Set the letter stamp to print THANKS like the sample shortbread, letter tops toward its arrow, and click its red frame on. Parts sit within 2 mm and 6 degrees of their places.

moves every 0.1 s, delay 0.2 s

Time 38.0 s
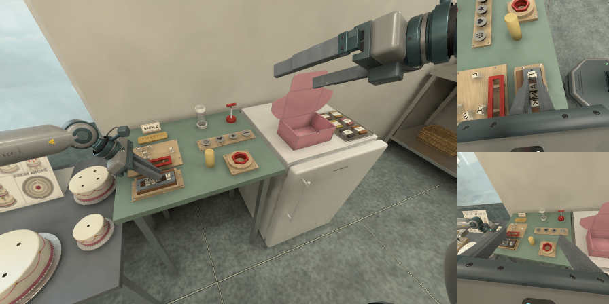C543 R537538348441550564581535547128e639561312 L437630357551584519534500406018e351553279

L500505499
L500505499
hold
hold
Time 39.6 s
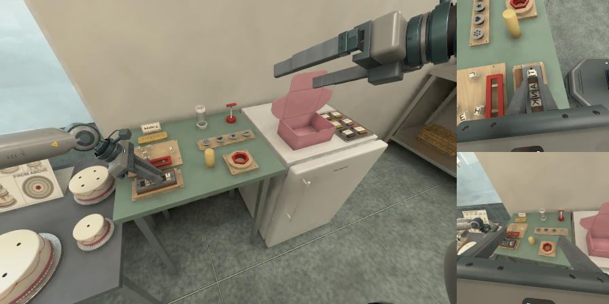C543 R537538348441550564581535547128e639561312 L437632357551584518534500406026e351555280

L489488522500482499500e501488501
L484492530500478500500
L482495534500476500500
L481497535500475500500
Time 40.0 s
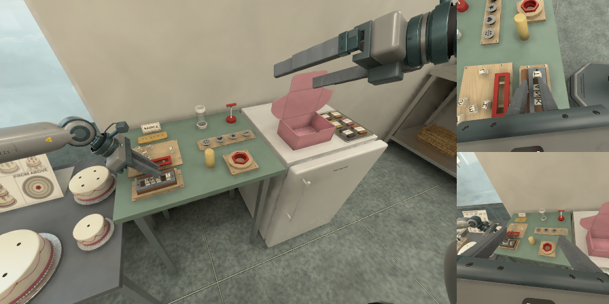C543 R537538348441550564581535547128e639562312 L435627361549584524544500410026e351552279

L480499536500475500500
L480499536501475500500
L480498536501475500500
L480499535501475500500
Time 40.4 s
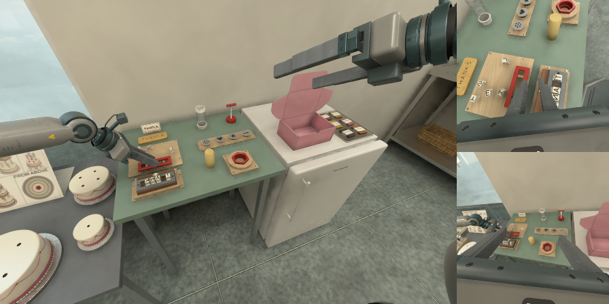C543 R537539348441550564581535547128e639562312 L429627372541584536567499426026e353549281

L480500535500475500500e514494517
L480501535500476500500e516495519
L480503535500475501500
L480505535501475501500
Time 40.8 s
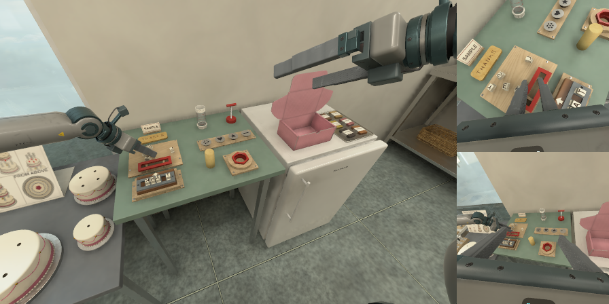C543 R537539348441550564581535547128e639562312 L422627385529584546585499448026e356547286

L480507535501475501500
L480509534501475500500
L481510532500475500500
L482511530500476500500
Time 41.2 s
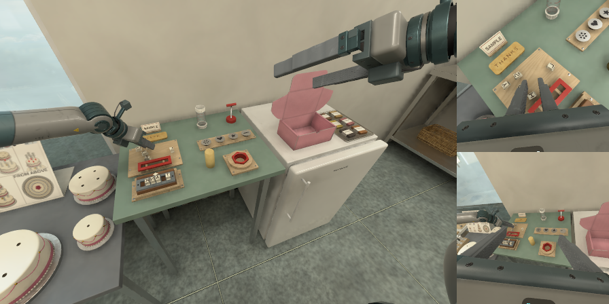C543 R537538348441550564581535547128e639561312 L416628397514584553597500474026e362546293

L485510524501478500500e525507524
L488507518501481500500
L493504509501487501500
hold
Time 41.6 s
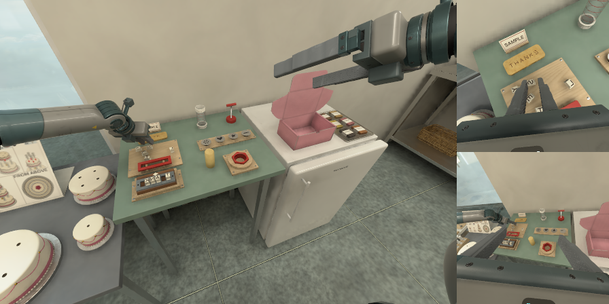C543 R537539348441550564581535547128e639561311 L410632408500584554600499502026e370549300

hold
hold
hold
L500507499500499500500
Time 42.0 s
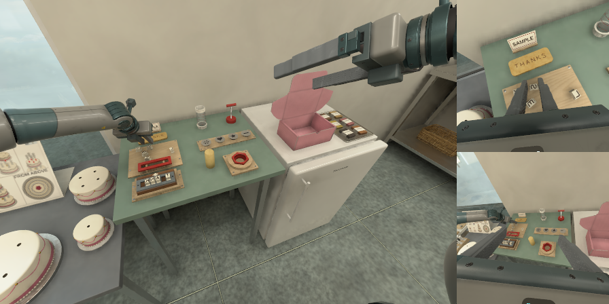C543 R537539348441550564581535547128e639562311 L408634410493584554599500513026e373550303

L499513499
L499516499499499500500
L499512499
L500507499
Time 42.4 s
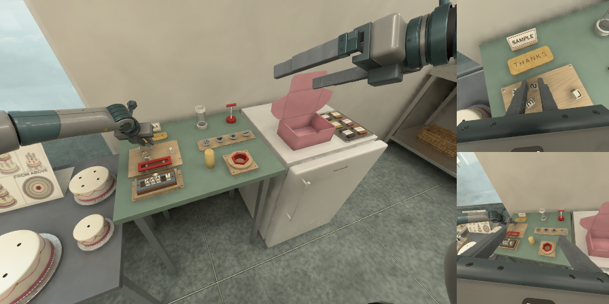C543 R537539348441550564581535547128e639562311 L408637410492584554599500514026e373551303

L500504498
hold
hold
hold
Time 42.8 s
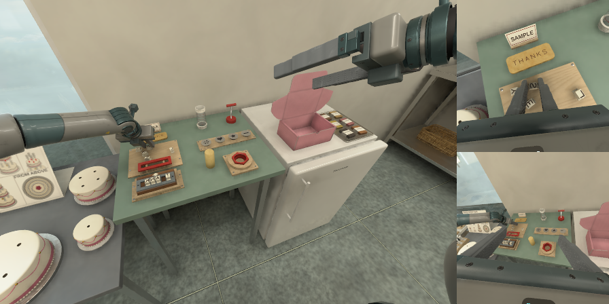C543 R537539348441550563581535547128e639562311 L408640410492584554599500515026e374553304

L499499499500500500489
hold
hold
hold
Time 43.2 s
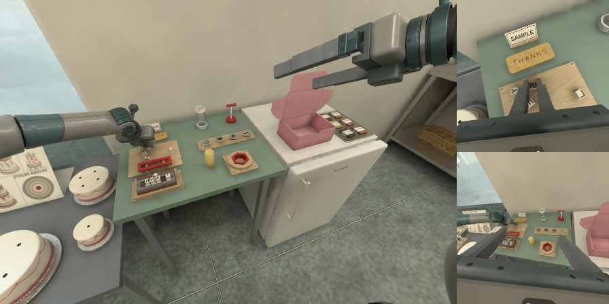C543 R537539348441550564581535547128e639562311 L408640410492584554599500515018e374553304

L500492499
L500480499
L501472495501503500500
L503472489501509500500
L505476480500515500500
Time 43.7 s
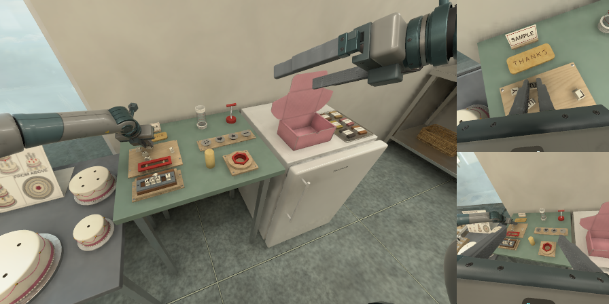C543 R537539348441550563581535547128e639562311 L408638410492584554599500515018e374552304

L508477471500521499500e475486476
L509478464500523499500
L510481461500525499500
L511486459500525500500
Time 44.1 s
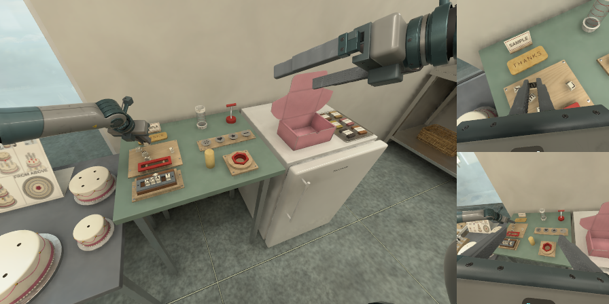C543 R537539348441550563581535547128e639562311 L409629405499584554600500500018e368547298

L511492459500525500500
L511496459499525500500
L511498460499525500500e482502477
L511499460499525499500e483502477
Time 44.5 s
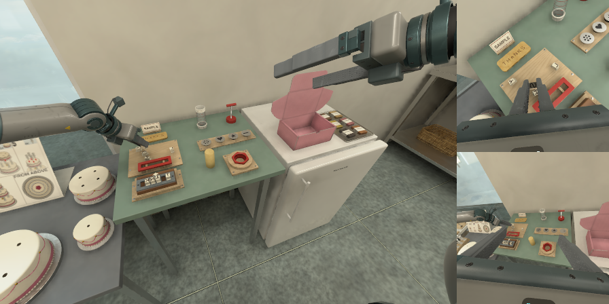C543 R537539348441550563581535547128e639562312 L413624392515584553596500472018e358544288

L510499459500525499500
L510499458500525499500
L511499459500525500500
L511500459500525500500
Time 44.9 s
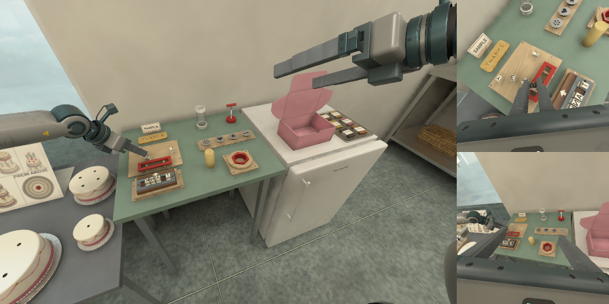C543 R537539348441550563581535547128e639562311 L416624379529584546584500446018e351545279

L511500459500525500500
L510501459500525500500
L510501461500525500500
L508503466499524500500
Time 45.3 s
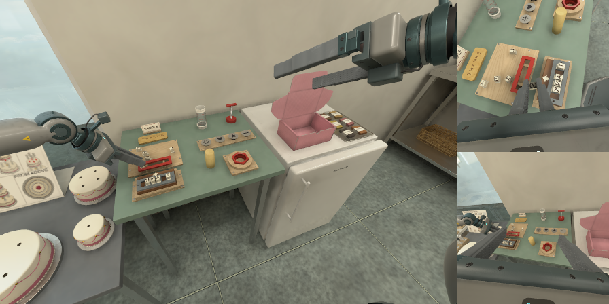C543 R537539348441550563581535547128e639562312 L420624366541584536565500424018e347548272

L507503472499522500500
L504505481499517500500
L502508489e502504504
L501508496
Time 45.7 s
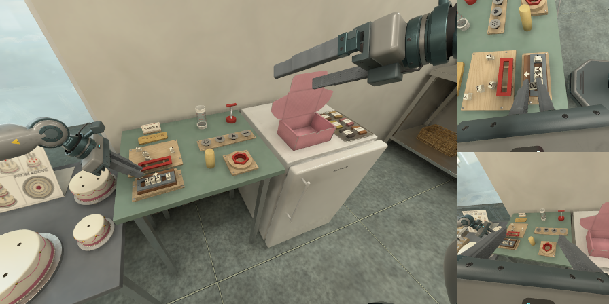C543 R537539348441550563581535547128e639562312 L423625354549584523542500409018e345551268

L500506498
hold
L500500499
hold
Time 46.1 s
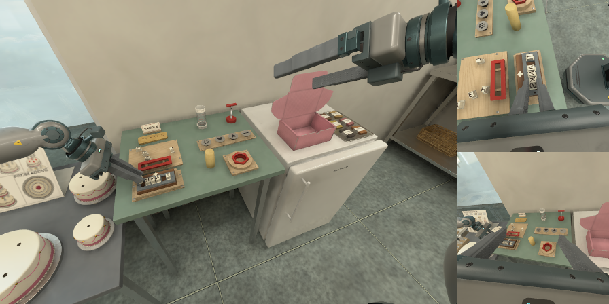C543 R537539348441550564581535547128e639562312 L423627352551584518534500406018e345552269

hold
L501503500
L501507500501499500500
L501510499
L501509499
L500507499
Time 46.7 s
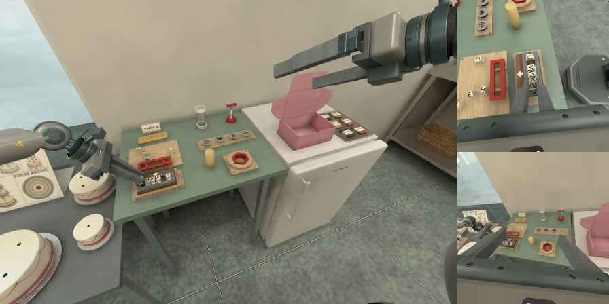C543 R537539348441550564581535547128e639562312 L423629352551584519534500406018e345553269

L500505499
L500505499
L500504499
L500503499
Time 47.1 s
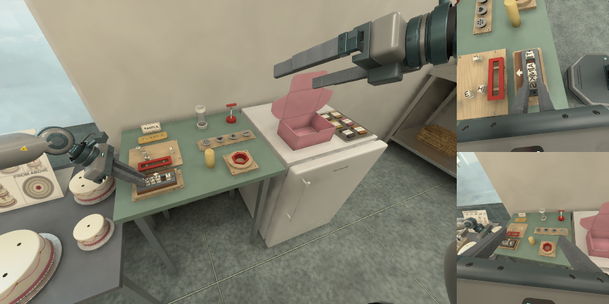C543 R537539348441550564581535547128e639562312 L423631352551584519535500406018e345554269

hold
hold
hold
L501499499500500500508
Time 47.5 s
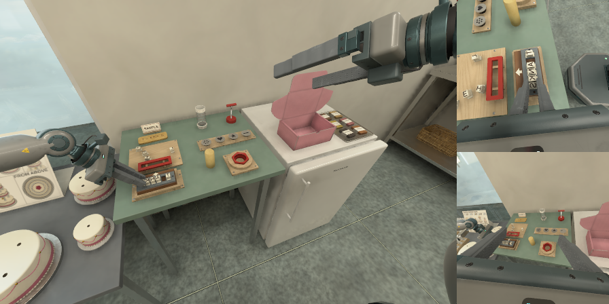C543 R537539348441550564581535547128e639562312 L423633352551584519535500406018e345555269

hold
hold
L500499499
L500498499
L500492499
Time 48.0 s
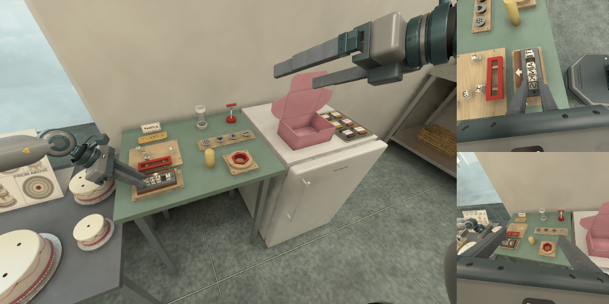C543 R537539348441550564581535547128e639562312 L424633352551584519535500406026e345555269

L500485500500499500500
L499484504500494500500
L498486509500488500500
L496490516500482500500
L494492521500479500500e503488505
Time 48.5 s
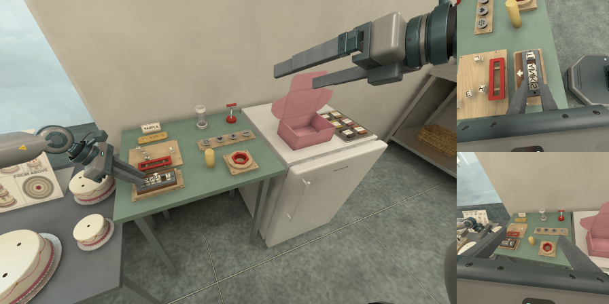C543 R537539348441550564581535547128e639562312 L424630352551584520537500407026e345553269

L493494525500477500500
L493496526500477500500
L493498527500476500500
L493499526500476501500
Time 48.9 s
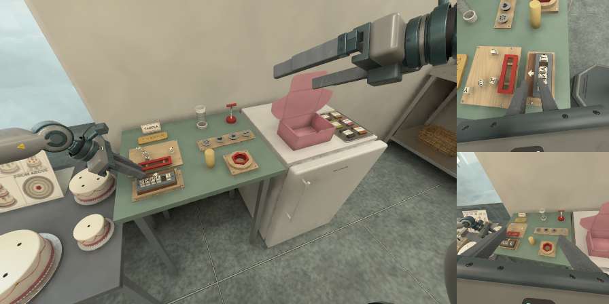C543 R537539348441550563581535547128e639562312 L422627359545584530556500417026e345550270

L493499526499476501500
L493499526500476501500e513491520
L493501526500476500500
L492503526500476500500
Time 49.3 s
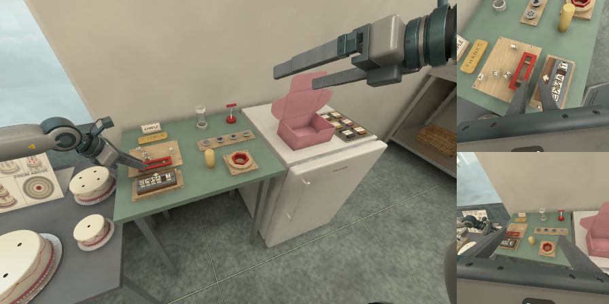C543 R537539348441550564581535547128e639562311 L419627368535585541577500436026e348548274

L492504526500476500500
L492506526500476500500
L492508525500476501500
L492509525500476500500e519504525
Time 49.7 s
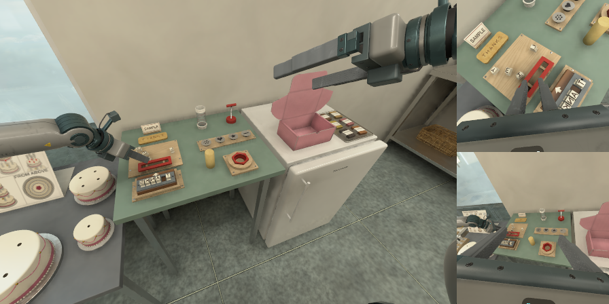C543 R537539348441550564581535547128e639562311 L417628377522585548591499459026e352546280

L492509524500476500500
L492509522500476500500
L494508517500478501500
L495507513500482501500
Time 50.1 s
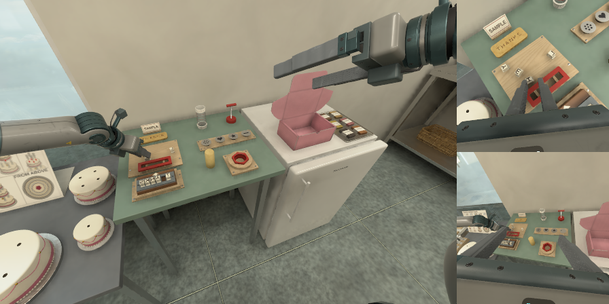C543 R537539348441550564581535547128e639562312 L414631386508585552599499486026e358547288

L497504507500488500500
L498501503
hold
hold
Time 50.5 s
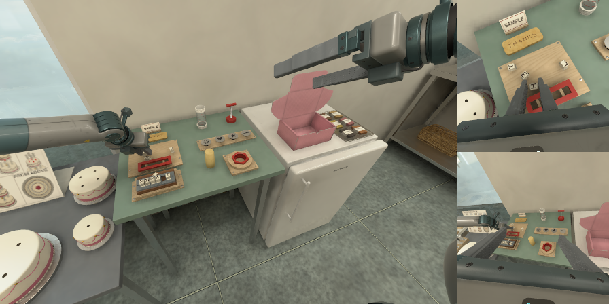C543 R537539348441550564581535547128e639561311 L412634391496585552600500508026e363549294

hold
hold
L500506499500499501500
L500513498500498501500
L500515498
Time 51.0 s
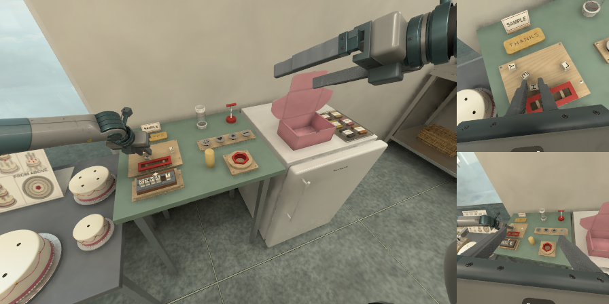C543 R537539348441550564581535547128e639562311 L412634392495585552599499510026e363549294

L499512499
L499506499
L499503499
Le502499502
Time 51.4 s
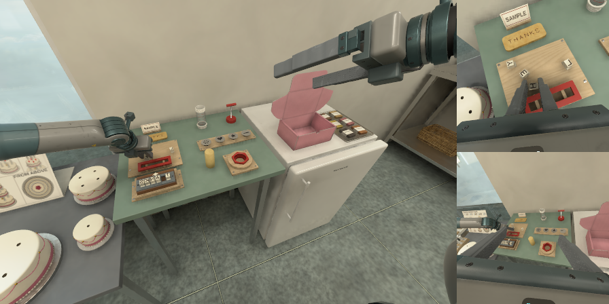C543 R537539348441550563581535547128e639562311 L412638391494585552599500512026e364552295

hold
hold
L500499499500500500489
hold
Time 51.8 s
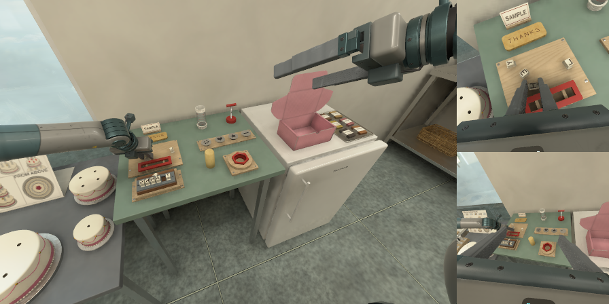C543 R537539348441550563581535547128e639562311 L412640391494585552599500512026e364552296

hold
hold
L500497499
L500486499
L500476498500501500500
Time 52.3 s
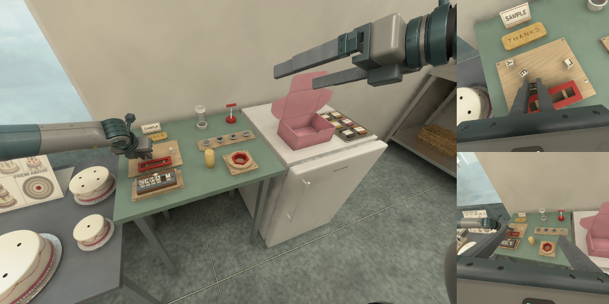C543 R537539348441550564581535547128e639562311 L412640391494585552599500512018e365552296

L503473495501506500500
L507477491500512500500
L512482486500518500500
L516481482500522500500e489487486
